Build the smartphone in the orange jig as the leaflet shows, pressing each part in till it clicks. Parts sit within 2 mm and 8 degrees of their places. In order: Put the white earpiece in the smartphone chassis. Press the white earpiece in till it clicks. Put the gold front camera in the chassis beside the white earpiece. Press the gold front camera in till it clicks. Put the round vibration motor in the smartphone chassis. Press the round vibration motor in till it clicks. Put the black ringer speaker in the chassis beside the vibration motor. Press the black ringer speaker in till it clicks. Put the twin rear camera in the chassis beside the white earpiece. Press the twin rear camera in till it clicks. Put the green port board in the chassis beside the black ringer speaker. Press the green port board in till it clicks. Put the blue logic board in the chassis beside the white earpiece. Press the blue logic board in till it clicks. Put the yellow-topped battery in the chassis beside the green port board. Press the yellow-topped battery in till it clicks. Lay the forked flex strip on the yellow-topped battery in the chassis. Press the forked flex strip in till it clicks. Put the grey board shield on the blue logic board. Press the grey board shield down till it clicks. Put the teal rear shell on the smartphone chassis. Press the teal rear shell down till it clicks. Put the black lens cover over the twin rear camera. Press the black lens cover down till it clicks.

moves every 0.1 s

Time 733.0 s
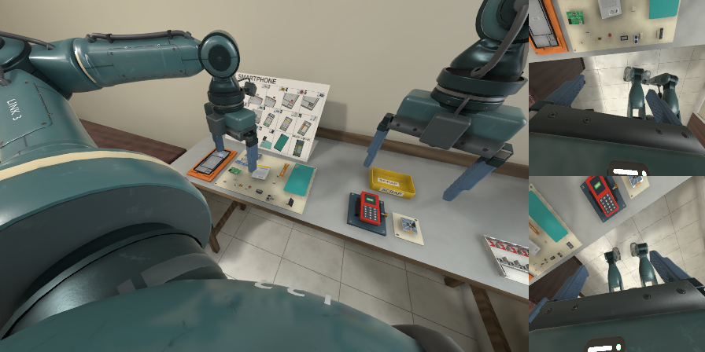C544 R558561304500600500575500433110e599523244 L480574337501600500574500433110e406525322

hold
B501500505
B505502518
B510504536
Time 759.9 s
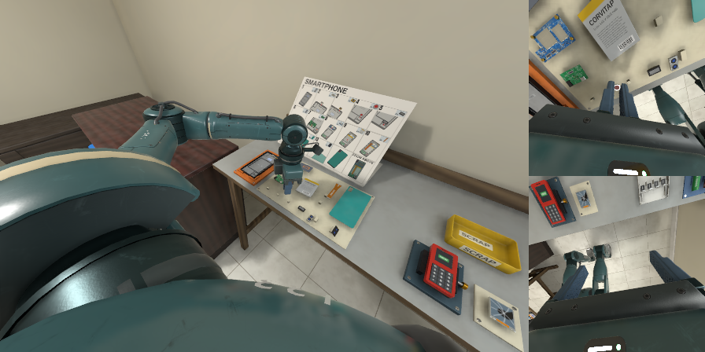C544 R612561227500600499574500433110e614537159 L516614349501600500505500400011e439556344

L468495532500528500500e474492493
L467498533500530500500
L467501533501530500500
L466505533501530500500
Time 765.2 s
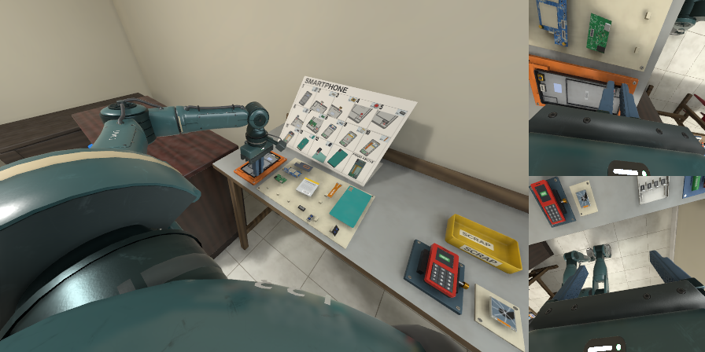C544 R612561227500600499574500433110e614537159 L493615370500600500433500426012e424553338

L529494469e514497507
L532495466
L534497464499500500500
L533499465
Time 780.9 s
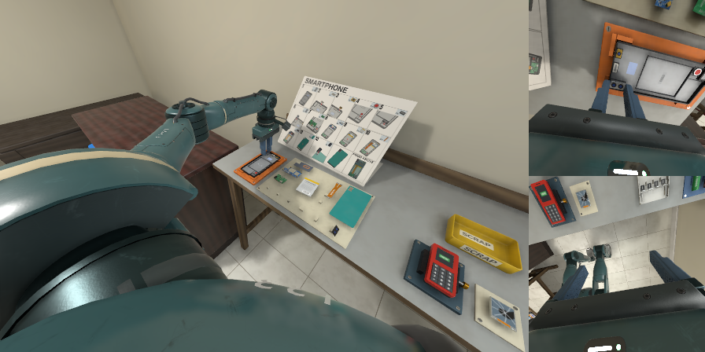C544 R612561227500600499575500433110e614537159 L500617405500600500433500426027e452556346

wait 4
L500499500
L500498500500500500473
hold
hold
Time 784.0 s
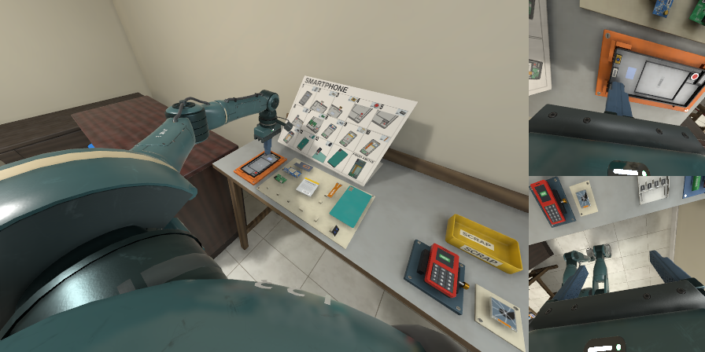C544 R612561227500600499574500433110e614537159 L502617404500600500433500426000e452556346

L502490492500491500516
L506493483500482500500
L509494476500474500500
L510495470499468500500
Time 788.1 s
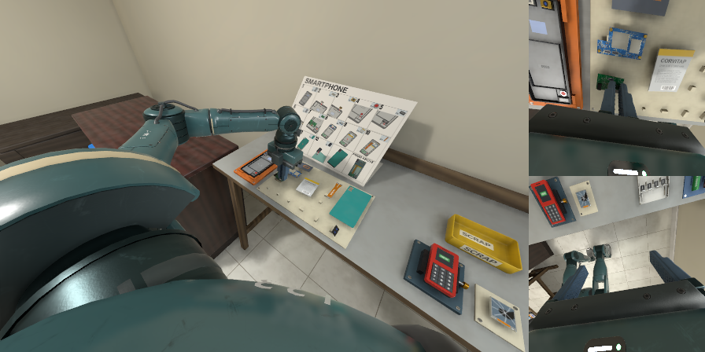C544 R612561227500600499574500433110e614537159 L514615364500600500569500427008e441556344

L480494507500498500500
L471494511500498500500
L464495514500497500500
L460497515500497500500
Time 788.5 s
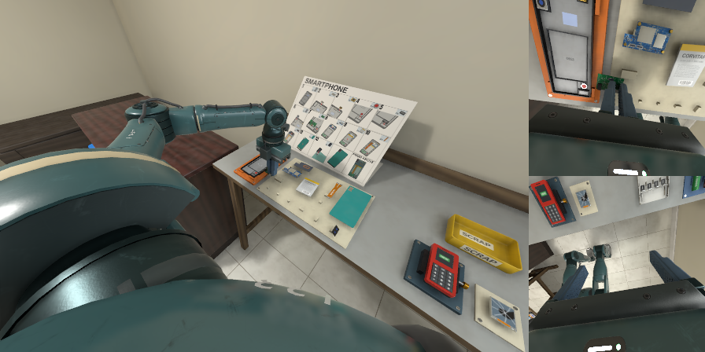C544 R612561227500600499575500433110e614537159 L504612368500600500571500429008e432554342

L459502516500497500500
L459505515500497500500
L467507512
L476506509500498501500
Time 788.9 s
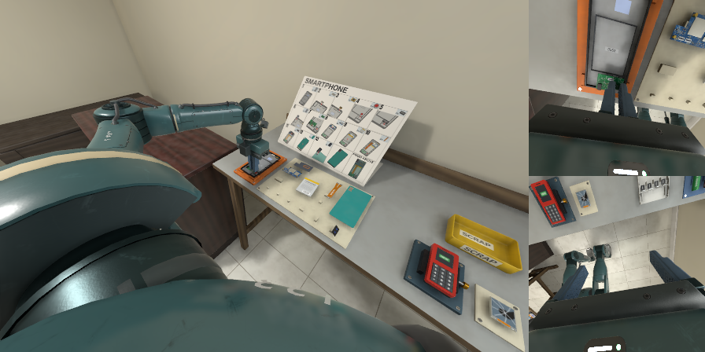C544 R612561227500600499575500433110e614537159 L489614374501600500573500432008e421553337

L487504505
hold
hold
hold
L501502502
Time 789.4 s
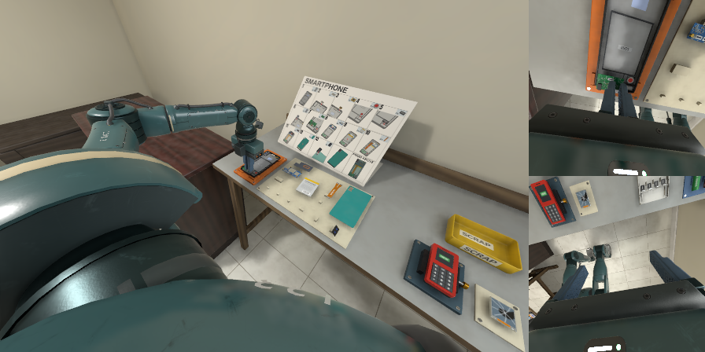C544 R612561227500600499574500433110e614537159 L484615375500600500574500433008e419552336

L501504503500501500500
L501505502
L500505501
L500504500
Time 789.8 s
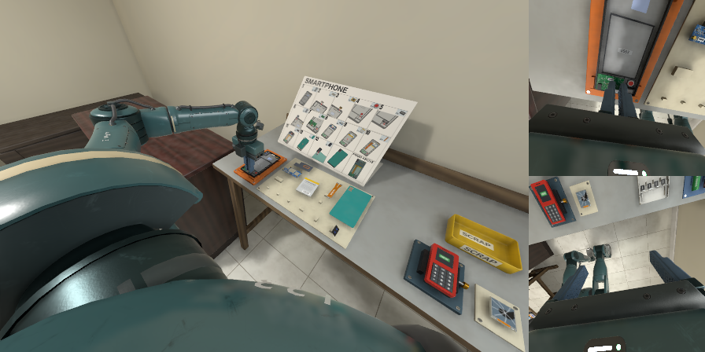C544 R612561227500600499574500433110e614537159 L484617376500600500574500432008e420553336

L500504500
hold
hold
hold
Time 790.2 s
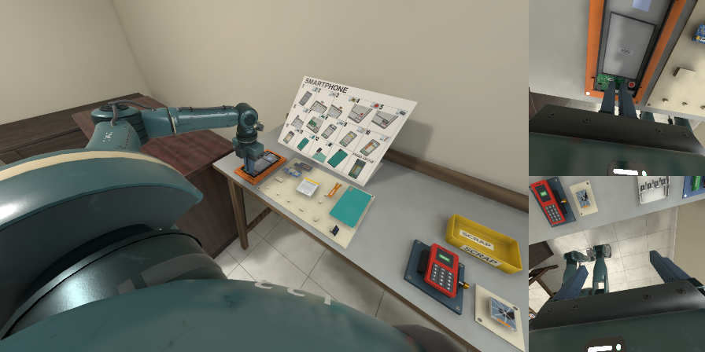C544 R612561227500600499575500433110e614537159 L484618376500600500574500432008e420553336

L500500500500500499504
hold
L500500500500500500500
hold
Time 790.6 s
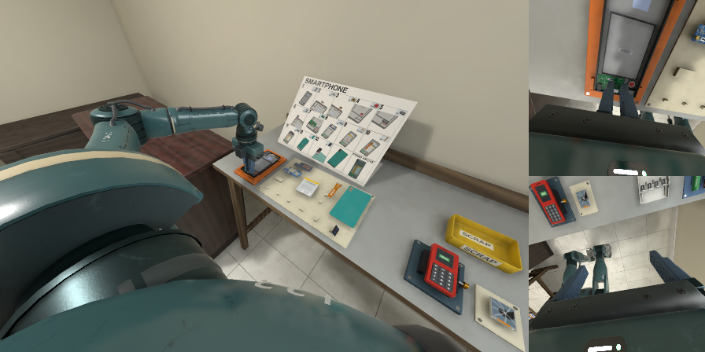C544 R612561227500600499575500433110e614537159 L485618376500600500574500432012e420553336

hold
hold
L500498500
L500496500500500500488
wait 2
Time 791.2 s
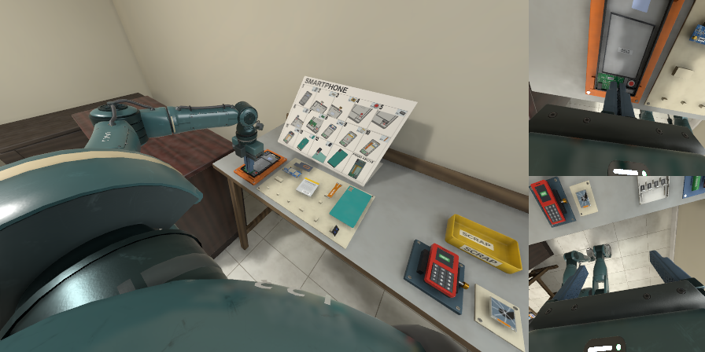C544 R612561227500600499574500433110e614537159 L484617376500600500574500432003e420553336

hold
L499500501
L496500506
L493501511500499500500
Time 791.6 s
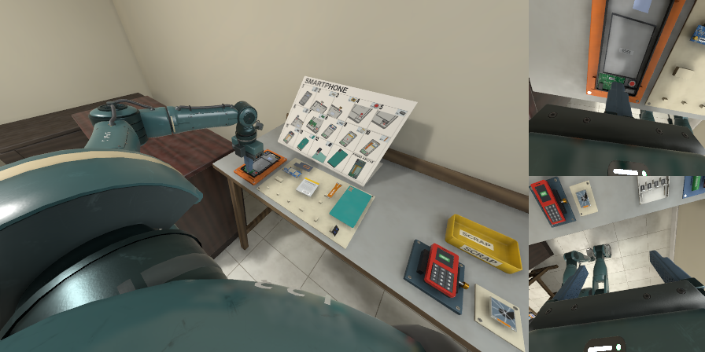C544 R612561227500600499574500433110e614537159 L484617377500600500574500432000e420553336

L494503509
L497504503
L500503500
L500503500
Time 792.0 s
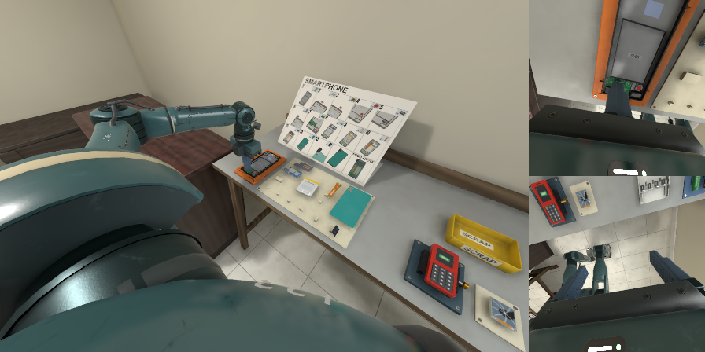C544 R612561227500600499574500433110e614537159 L482618379500600500574500433000e420553336

hold
hold
L500504500
L499508500
L499510500
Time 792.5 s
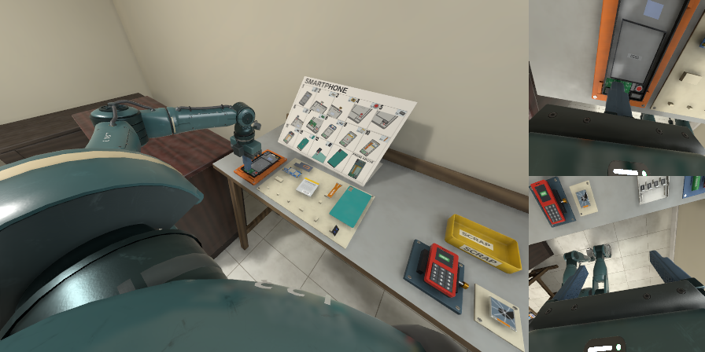C544 R612561227500600500575500433110e614537160 L482618380501600501574500433000e420553337

L499512499
hold
hold
hold
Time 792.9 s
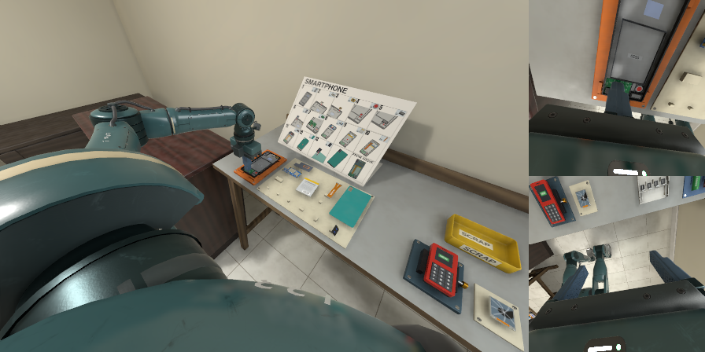C544 R612561227500600500575500433110e614537160 L482619380501600501574500433000e420554337

L499502500
L500494500
L504490500499499500500e502494502
L511488499500497500540
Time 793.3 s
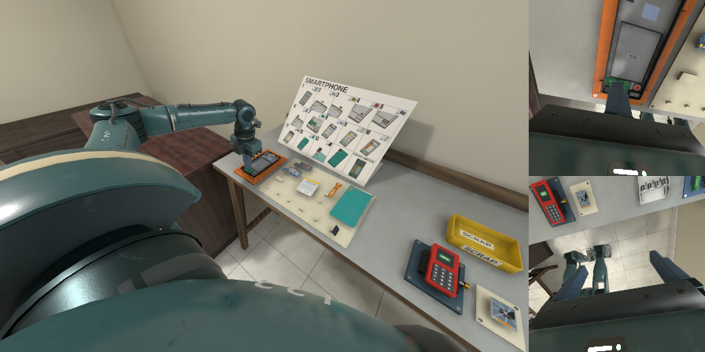C544 R612561227500600499575500433110e614537159 L483616379501600500575500434000e420552336

L522490498500494500540
L532493498500491500540
L540494499500488500540
L544495498500487501540
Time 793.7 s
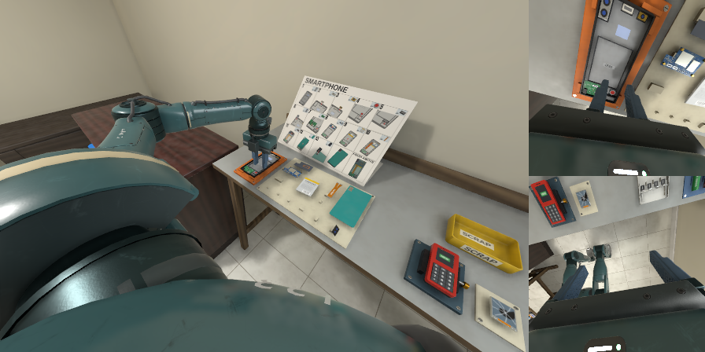C544 R612560227500600499574500433110e614537159 L495613379500600500582500443030e428553341

L546498498500487501540
L545501498500487500540
L545504498500486500534
L544506498500487500500
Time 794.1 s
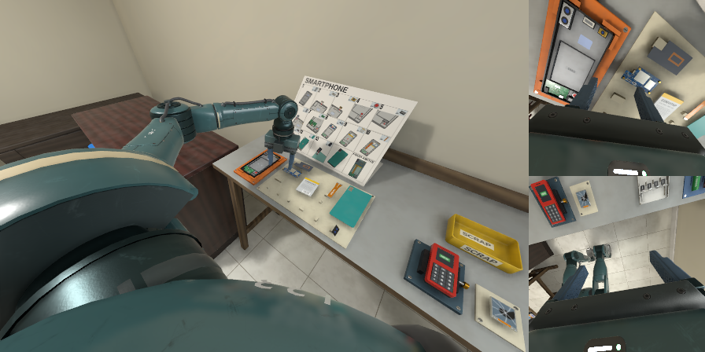C544 R612561227500600499575500433110e614537159 L516613378499600500592501462071e445555345

L537506498500489500500
L527505499500492499500
L514503500
hold
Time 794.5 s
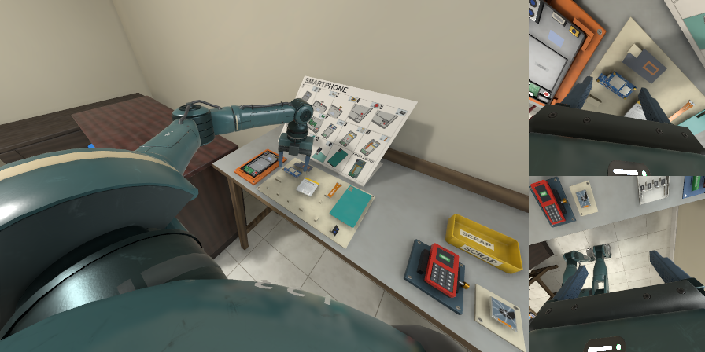C544 R612561227500600499575500433110e614537159 L525615377500600500596500471082e456557346

L500501500500500500500
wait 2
L500504499500501500500
L500508498
L500508498501501500500
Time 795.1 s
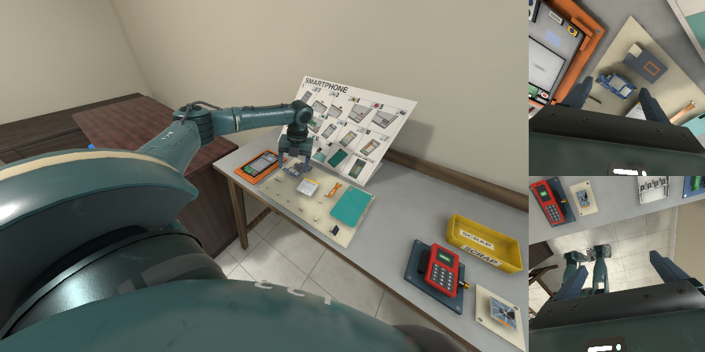C544 R612561227500600499574500433110e614537159 L525616377500600500595500470082e456558346

L500506499
hold
hold
hold
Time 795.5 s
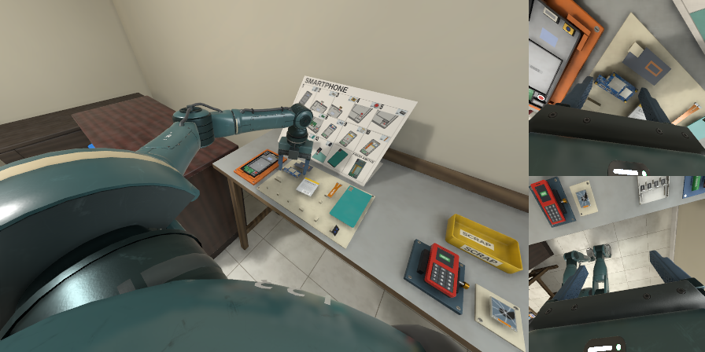C544 R612561227500600499574500433110e614537159 L525618377500600501595500470082e456558346

L500499501500500500489
hold
L500500500
hold
hold
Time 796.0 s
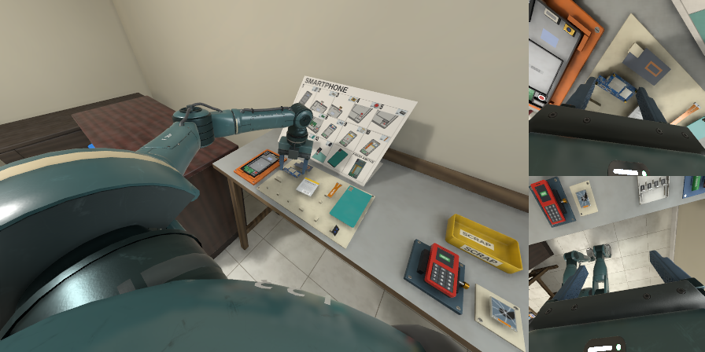C544 R612561227500600499574500433110e614537159 L525618377500600501595500470073e456558346

hold
L500494500
L499488501e499493501
L497487503e497491501
L493492506
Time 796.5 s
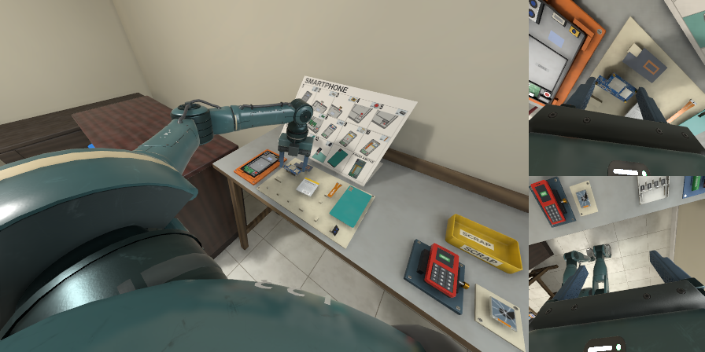C544 R612561227500600499575500433110e614537159 L525614377500600501595500470073e455556347

L487495513
L480495520
L475496525
L472498528
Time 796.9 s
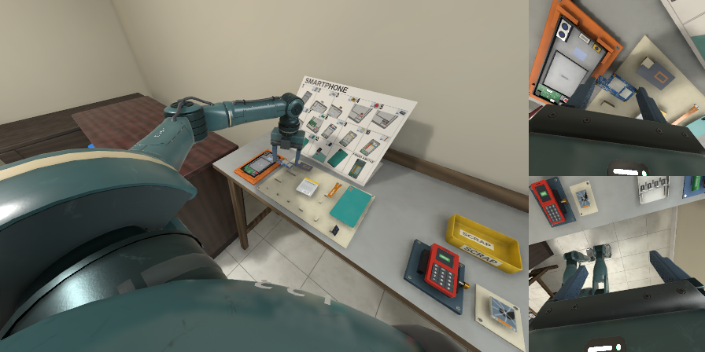C544 R612561227500600499575500433110e614537159 L519612383500600500595500470073e451555346

L471501529
L472504528
L477506523
L483506517
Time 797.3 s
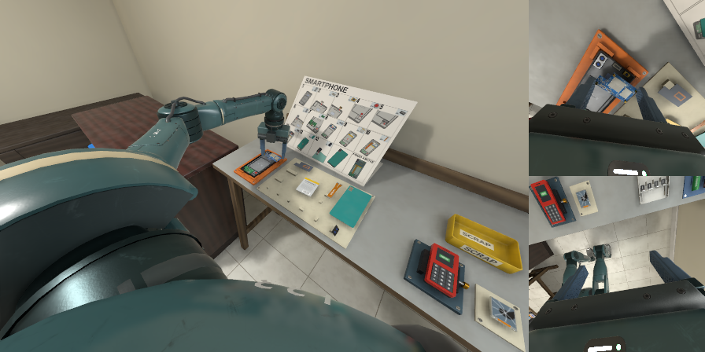C544 R612561227500600499574500433110e614537159 L506614395500600500595500470073e449556346

L491503509
hold
hold
L500500500
hold
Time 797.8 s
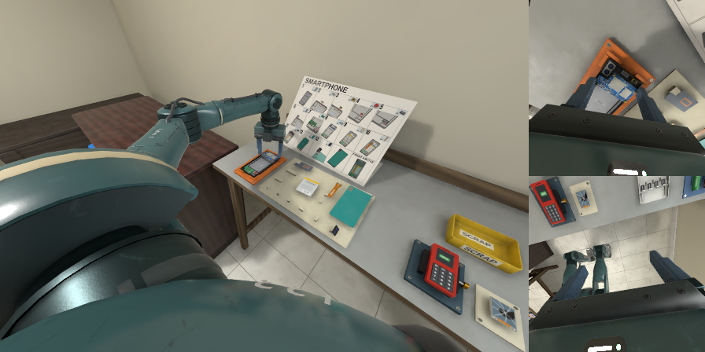C544 R612561227500600499574500433110e614537159 L504614398500600500595500469073e448556346

L500503500
L500506499
L500506499
L500504500
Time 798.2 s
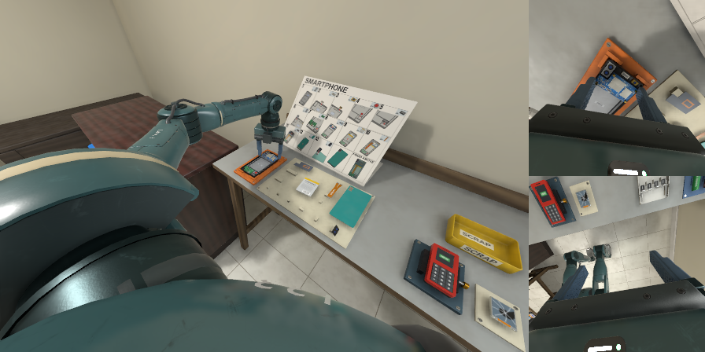C544 R612561227500600499574500433110e614537159 L504616397500600500595500469073e448556346

L500502500
hold
hold
hold
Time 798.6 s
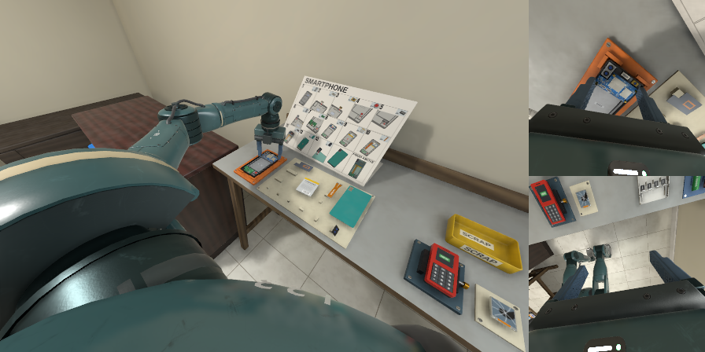C544 R612561227500600499575500433110e614537159 L504617397500600500595500469073e448557346

L500500500500500500503
hold
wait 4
L500499500
L500498500500500500460
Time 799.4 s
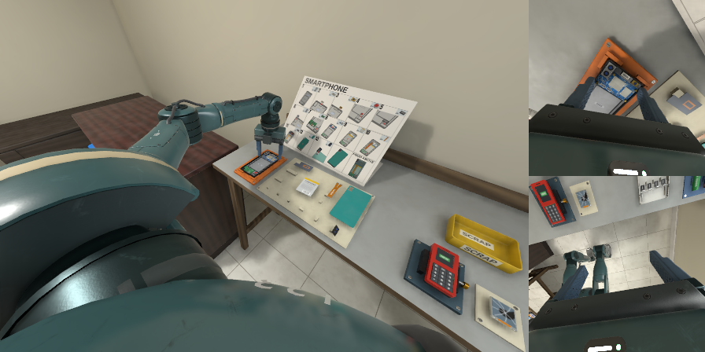C544 R612561227500600499575500433110e614537159 L504617397500600500595500470076e448557346

L500498500500500500460
L500499500500500500460
L500500500500500500460
L500500500500500500460
